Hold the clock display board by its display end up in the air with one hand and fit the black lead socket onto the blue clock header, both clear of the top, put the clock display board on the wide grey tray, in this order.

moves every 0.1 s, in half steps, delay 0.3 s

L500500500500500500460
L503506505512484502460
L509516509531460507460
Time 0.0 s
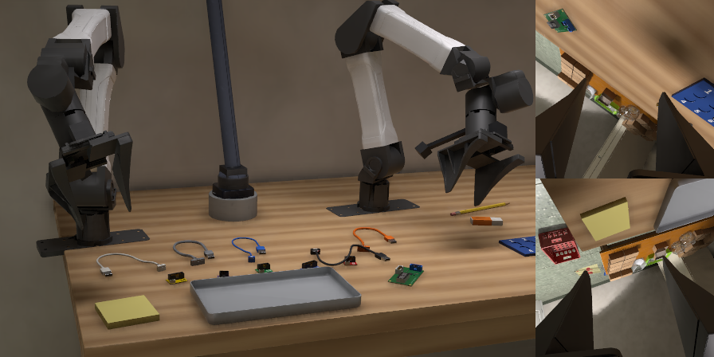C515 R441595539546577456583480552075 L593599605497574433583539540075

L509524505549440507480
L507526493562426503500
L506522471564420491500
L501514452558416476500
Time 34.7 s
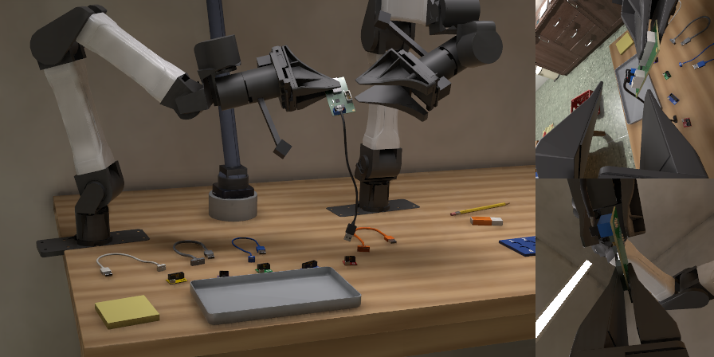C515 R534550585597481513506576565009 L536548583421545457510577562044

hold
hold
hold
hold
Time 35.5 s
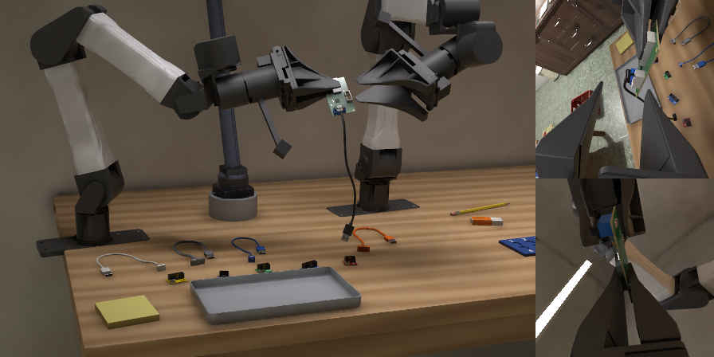C515 R534550585597481513506576565009 L536548583421545457510577562044

hold
L492506485500490500500
L484520467501484496500
L468532467501484496500
L458536472
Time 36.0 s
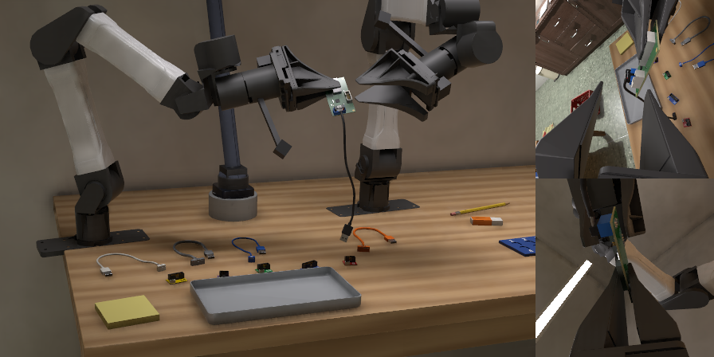C515 R534550585597481513506576565009 L536548583422545457510577563044

L453534477499492496500
L456528482496494497500
L466518485496496497500
L475510488496498499500
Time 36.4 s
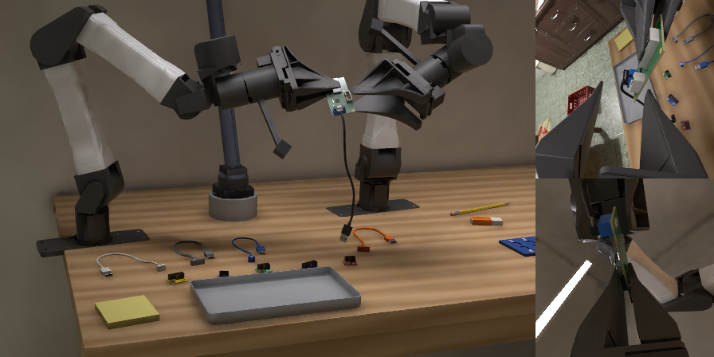C515 R534550585597481513506576565009 L530554581423547456508575565044

L487504492
hold
hold
hold
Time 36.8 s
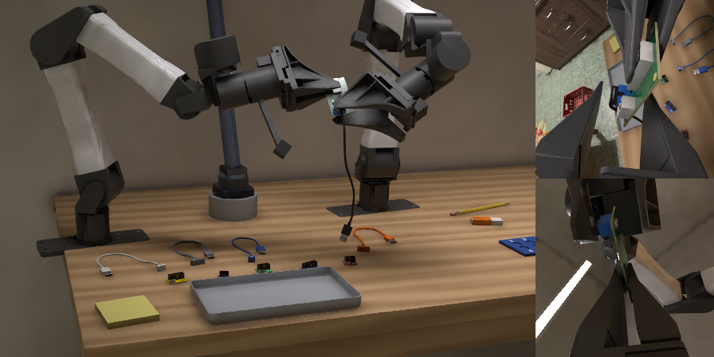C515 R534550585597481513506576565009 L525556580423546457509575565044

L498500502498498498460
L498500502498498498460
L498502502498498498465
hold
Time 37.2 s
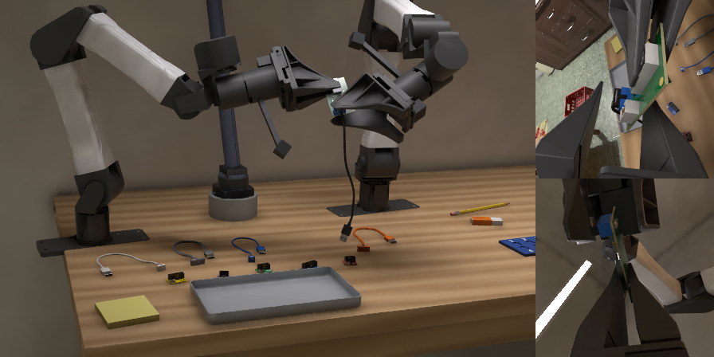C515 R534550585597482513506576565009 L525556579423546456508576565044

hold
hold
hold
hold
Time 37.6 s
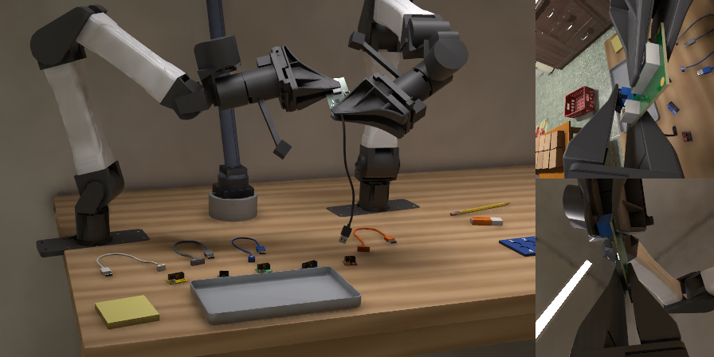C515 R534550585597481513506576565009 L525556579423546456508576565015

hold
hold
hold
hold
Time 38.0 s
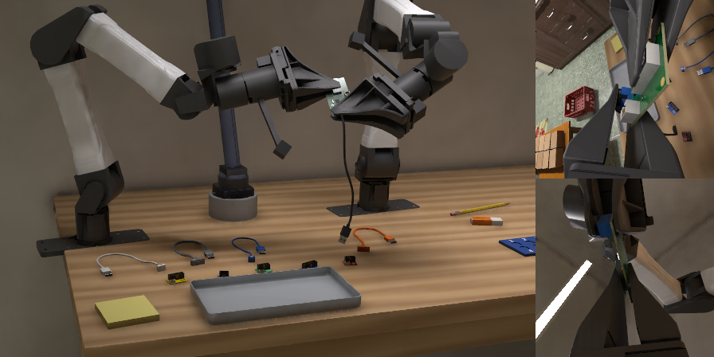C515 R534550585597481513506576565009 L525556579423546456508576565015

hold
hold
hold
hold
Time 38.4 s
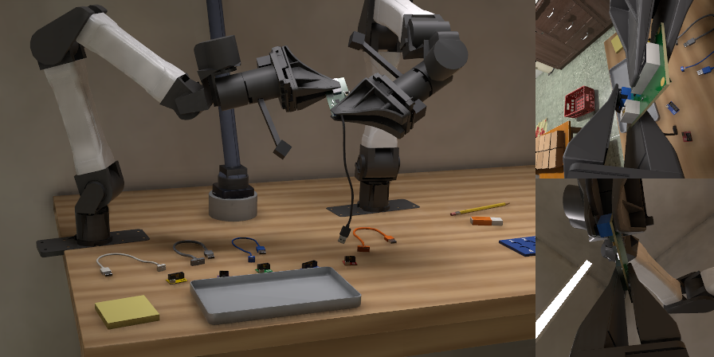C515 R534550585597481513506576565009 L525556579423546456508576565015

hold
hold
hold
hold
hold
hold
hold
hold
hold
hold
L499500504
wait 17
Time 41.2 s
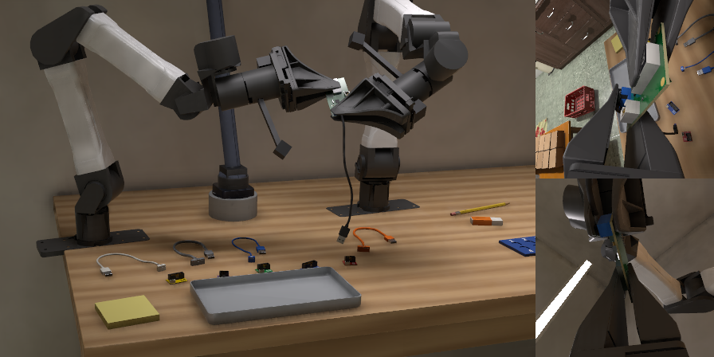C515 R534551585597481513506576565009 L525556579423546456508576565015

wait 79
R500508500502498500500 L498500502498498498528
R500512500
R500512500504496501500 L496502512500502498500
R500514500 L497502524500506500500
R501522496501498506500 L511492536498512502500
R501530494496502512500 L528480546496518501500
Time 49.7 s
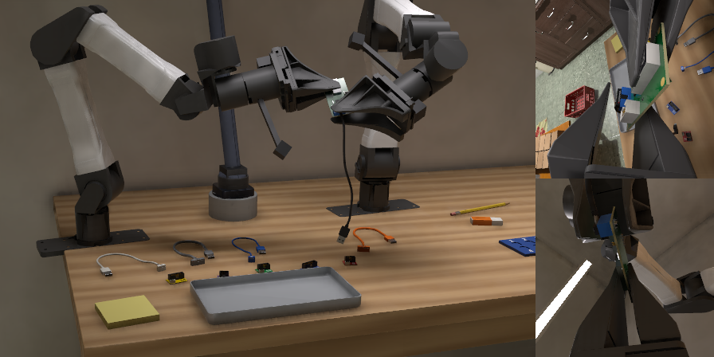C515 R534551585597481513506576565009 L525556579423546456508576565043

R496534487487510520500 L547480555493522495500
R489540480477518531500 L556480548486528482500
R472544472467524544500 L540488520481542467500
R453536465460530553500 L514496490474558454500
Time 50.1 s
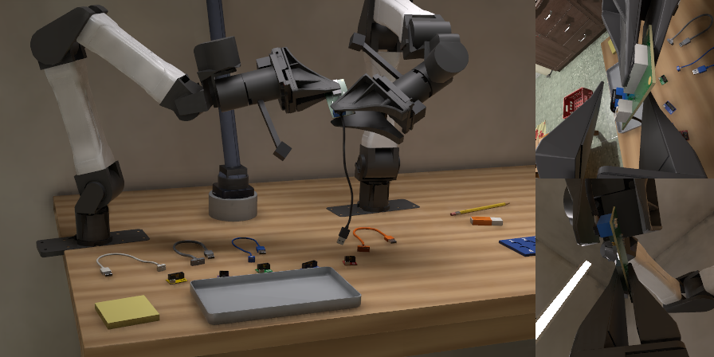C515 R534552585598483514505576565009 L527557582422547458510576565043

R437520463453532558500 L484504455464568444500
R425514461448534565500 L459514434450572438500
R417520462445536571500 L438524422437568434500
R412528465447536577500 L429526419425558435491
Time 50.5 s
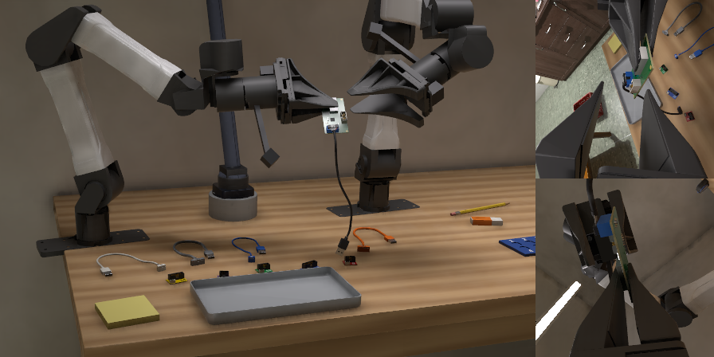C515 R531559582600502506495583556009 L534552581423552464530580552043

R413534471448532579500 L425512435416548435500
R419536476451528576500 L420494452412538439500
R430528484456522566500 L419478472416530450500
R445524490464518555500 L424464491423522461500
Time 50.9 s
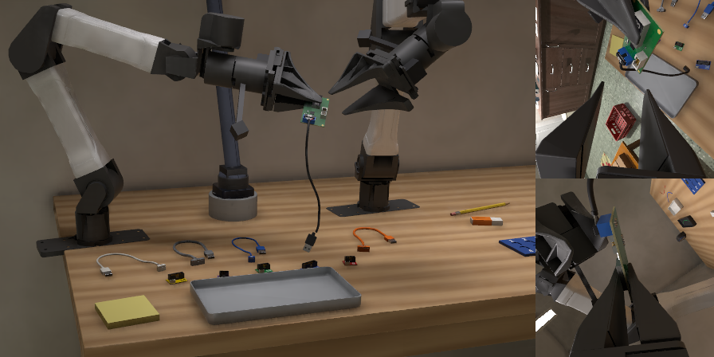C515 R522557579596527489479590539009 L523552570428563472563577512034

R462524495473512545500 L440460508437516473500
R474516496479508533500 L458466510452510481500
L478478501
L493492491481500493500
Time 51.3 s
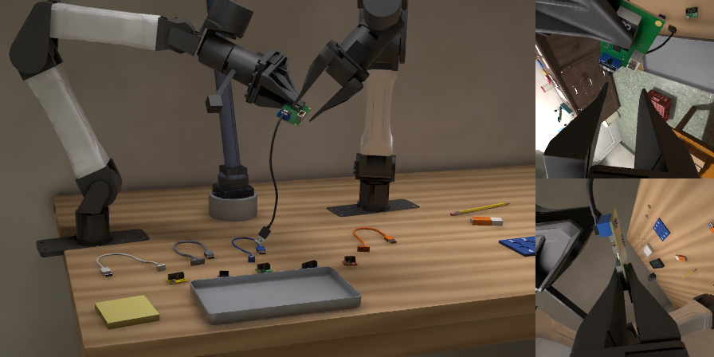C515 R515559579584548475458587526009 L508552569436567463576559475034

hold
hold
hold
hold
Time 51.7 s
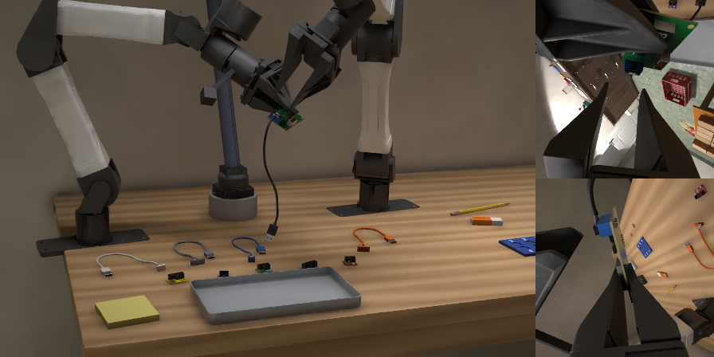C515 R512562579578555470450584522009 L503549571437564456578551464034

L505496497494500497500
L504496499
hold
hold
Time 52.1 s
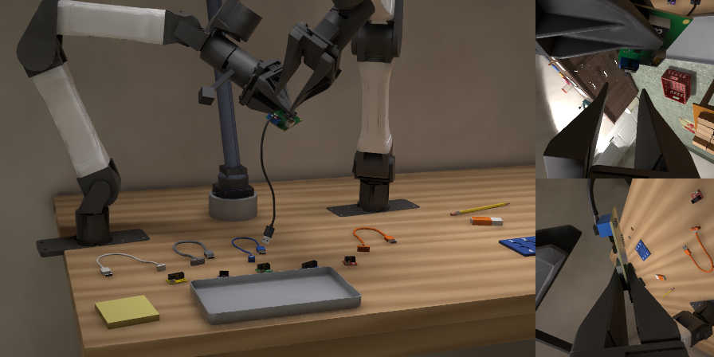C515 R512562579577555469449583522009 L503549570438564455578551464034

hold
hold
hold
hold
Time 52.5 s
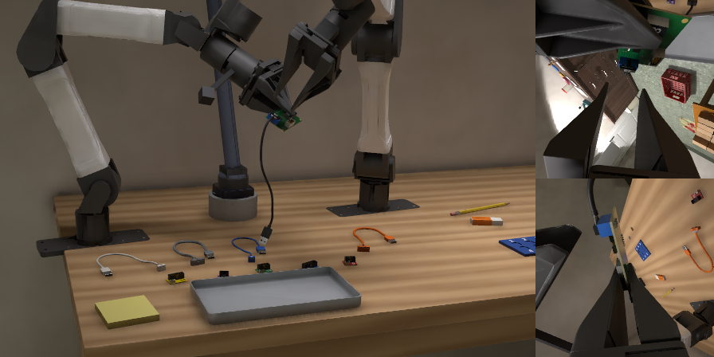C515 R512562579577555469449583522009 L503549570438564455578551464034

hold
hold
hold
hold
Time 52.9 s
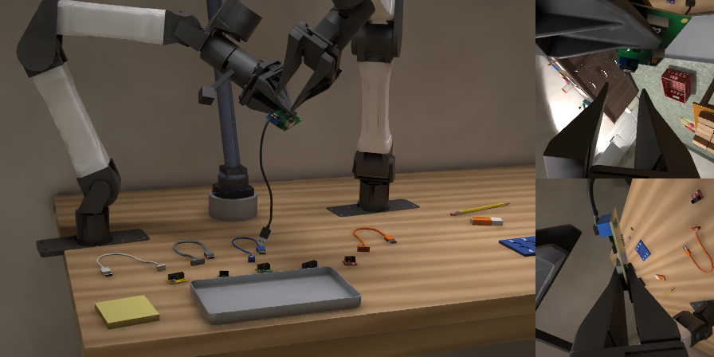C515 R512562579577555469449583522009 L503549570438564455578550464034

hold
L497502493496496501497
L489508490496492501500
L483516492
L482518495
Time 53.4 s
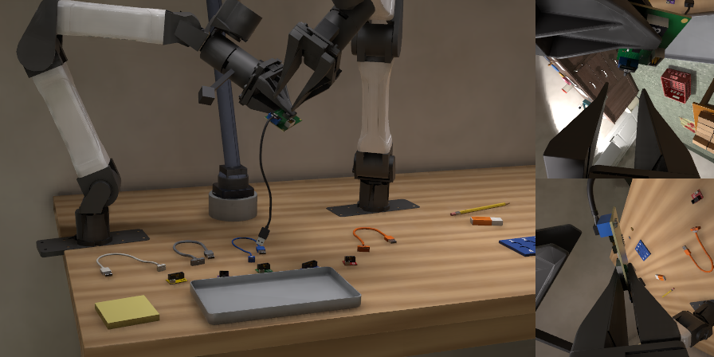C515 R512562579577555469449583522009 L503549570438564455578550464034

L482508499496496501500
L488498500
L492490499
L496490501
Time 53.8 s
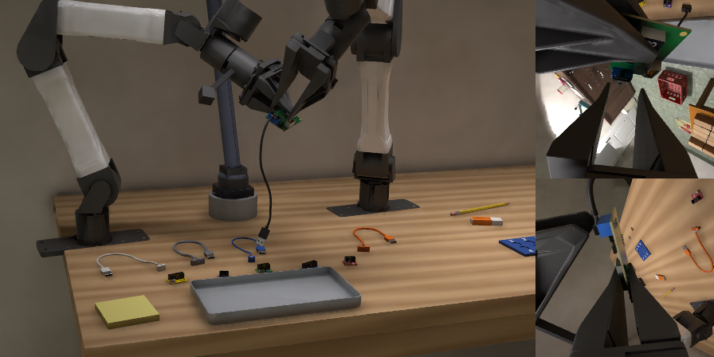C515 R511562579577556469449583522009 L501554569439566456579551466031

hold
hold
hold
L501484506493502505500
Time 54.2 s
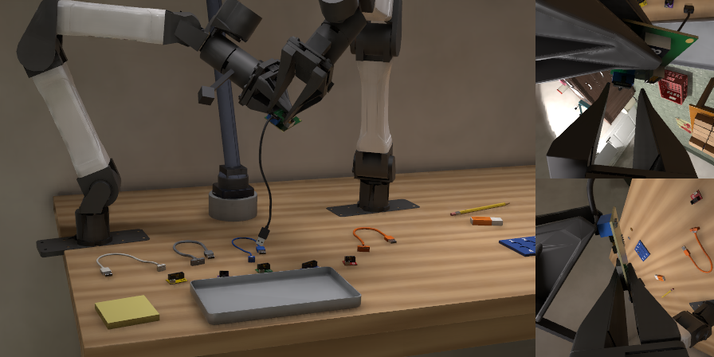C515 R511562579577556469449583522009 L500555569439565455579551466031

L503482508493506507500
L503480508
L501478510493508507500
hold
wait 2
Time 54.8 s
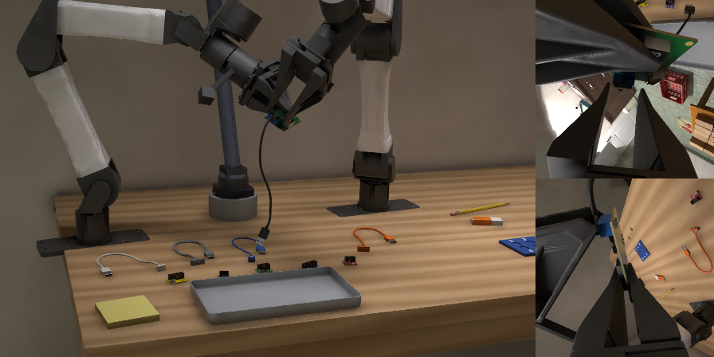C515 R511562579577556469449583522009 L500554569438564455578551465031

hold
hold
L502494502500502502470
L502500498504502501500
L502502498
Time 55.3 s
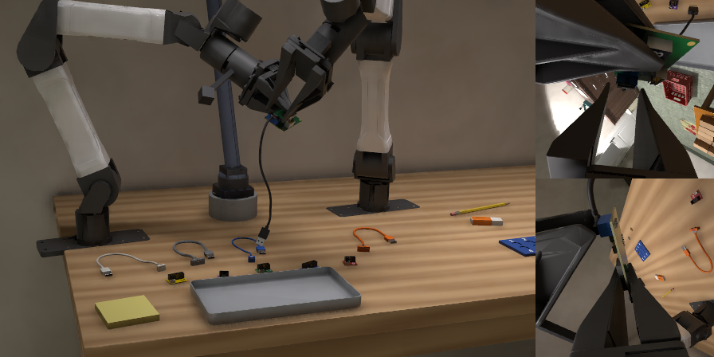C515 R511562579577556469449583522009 L500554570437563455577552464031

hold
hold
R493514503501500510500 L503484490496500501500
R487534506504502517500 L507470481490498503500
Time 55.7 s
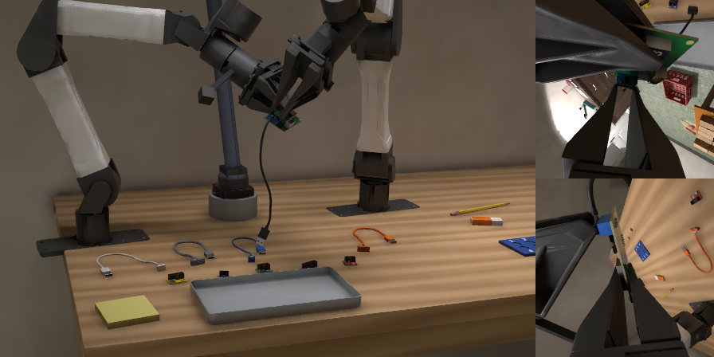C515 R511562579577556469449583522009 L500554570437564456578552464016

R485540508503502519500 L507466481487498504500
R485538508504502517500 L507470481489498505500
R493520507501500510500 L503486490495500503500
R501498504500500502500 L500500498502502502500
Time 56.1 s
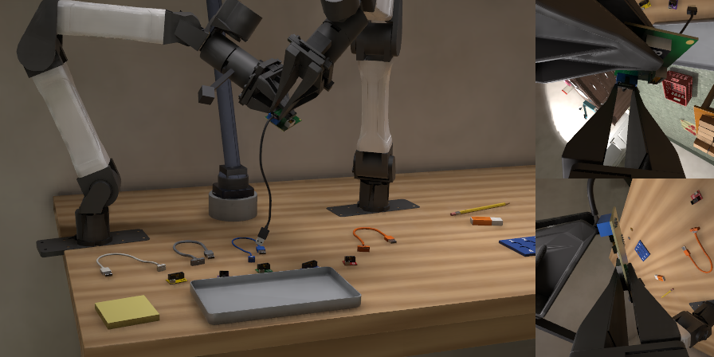C515 R512562579577555469449583521009 L500554569437564456578551464016

R504494503498500500500 L500504498502502500500
hold
L502504498502502500500
hold
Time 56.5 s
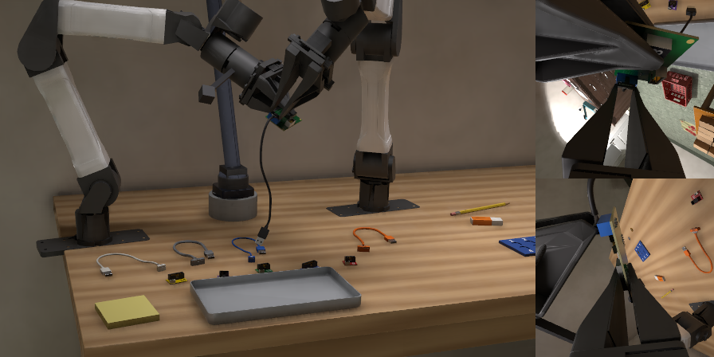C515 R512562579577556469449583521009 L500554570437564456578552464016

L503504496502502500516
L503504494
L503504494502500500500
L501498494498496502500
L496492497494492501500
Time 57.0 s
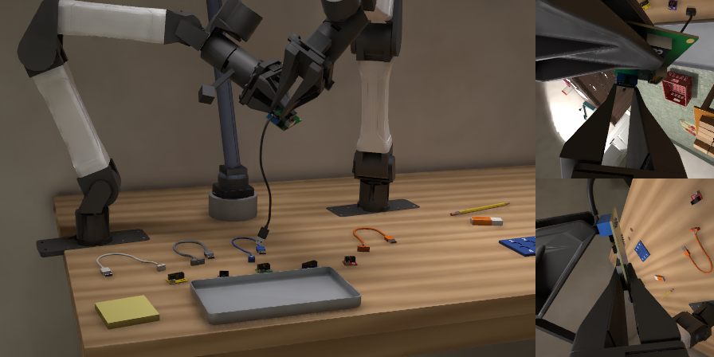C515 R512562579577556469449583521009 L501554570437564456578552464032

L493496503
L495502509
hold
L497492508494496501468
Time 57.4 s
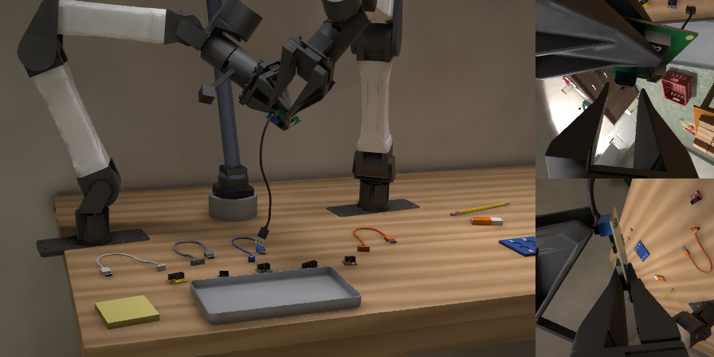C515 R512562579577556469449583521009 L500554569438564455578552465032

hold
hold
hold
hold
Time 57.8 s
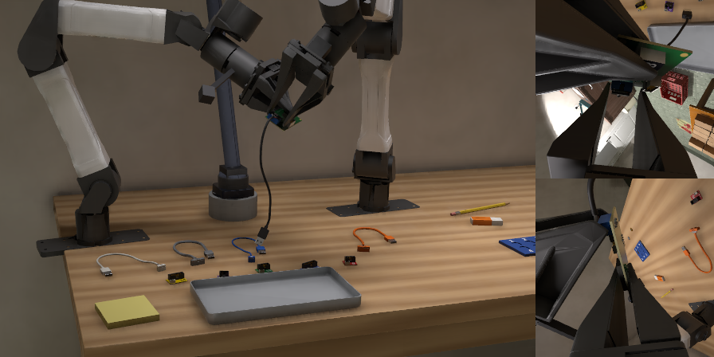C515 R512562579577556469449583521009 L499555571438564455578552465019

hold
R494496497497502504525 L504492501
R485500494495504507500 L504492503496496501500
R466494497497508508500
R447482503501512506500 L501488504496498501500
R432464523512514498500 L499486506494504501500
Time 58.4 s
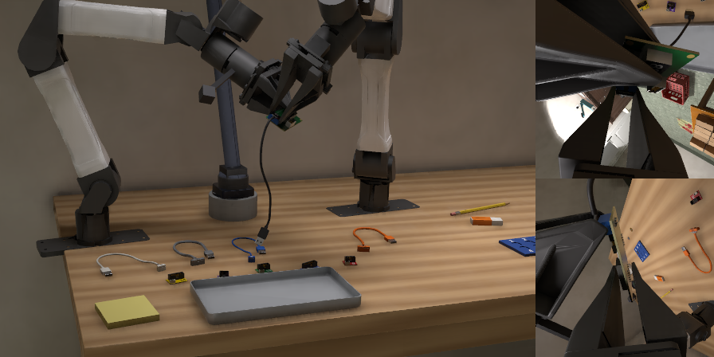C515 R511562579577556468448583521034 L499555571438564454579551466019

R423446542526514488500 L501488504490508501500
R434446563546512478500 L518494486484516496500
R453466576562512475500 L532502462477524489500
R485512575571516482500 L527500425462534484500
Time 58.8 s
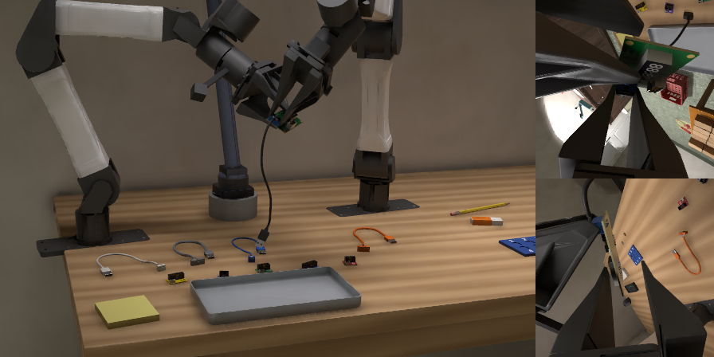C515 R505561582575558468447581524034 L500556571438564455579551466019

R512552570574518490500 L512496389447540478500
R527572563571518498500 L481502376439548475500
R534574557567516499500 L457508375435554473500
R531566549557514500500 L451510376436550471500
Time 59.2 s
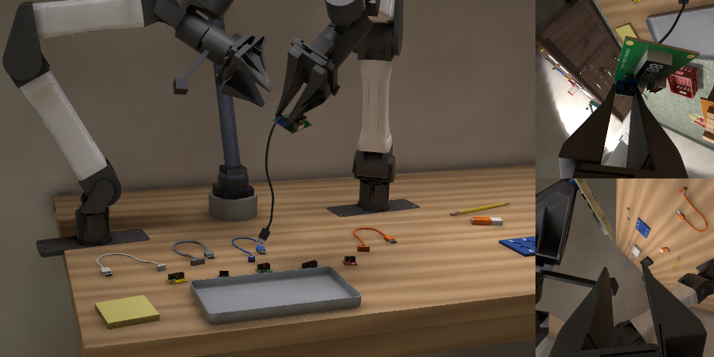C515 R501557591580556479458577548034 L504556564438562453578541453019

R527550538544512500500 L451510380439544471500
R522532529533510499500 L454510396447536476500
R517522521524508499500 L462510412456528482500
L471508433466520485500
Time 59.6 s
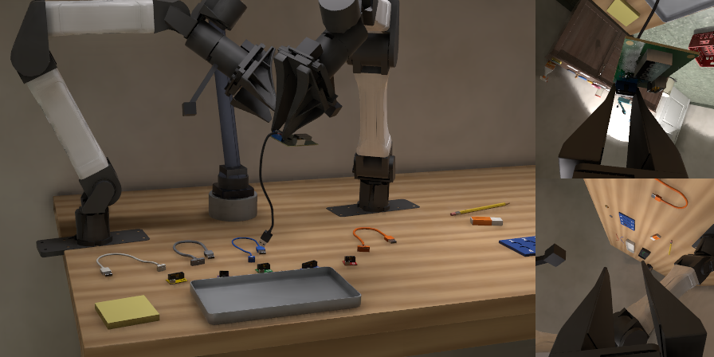C515 R504566598578561489461562568034 L499558547435558451569517429019

L477504450
R507510505
hold
R508508503504502499500
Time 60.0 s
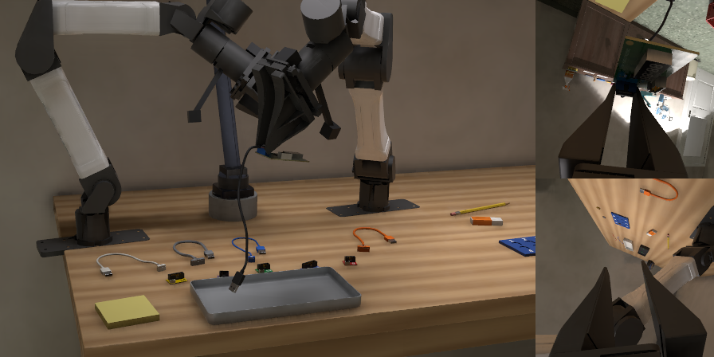C515 R506568600578562492463556574034 L494561537433555449561500421019

hold
R506508501
L494500487
hold
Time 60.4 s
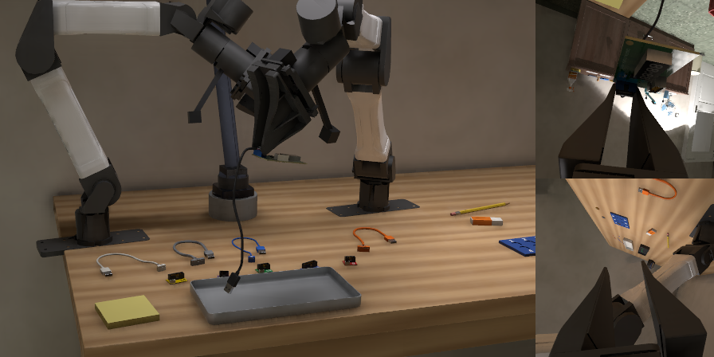C515 R506568600578562492463556575034 L493560536433554449560497420019

hold
hold
hold
hold
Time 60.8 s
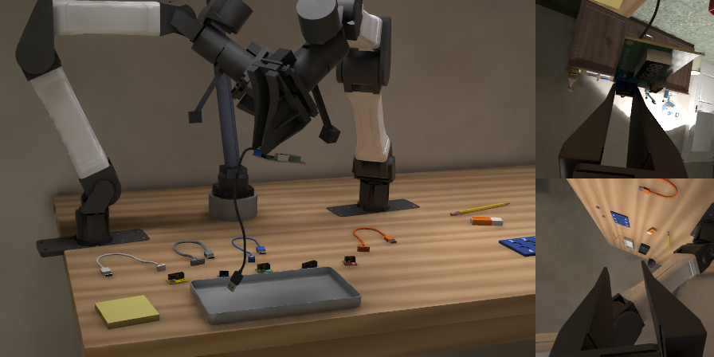C515 R506568600578562492464556575034 L493560536433554449559497420019

hold
hold
hold
hold
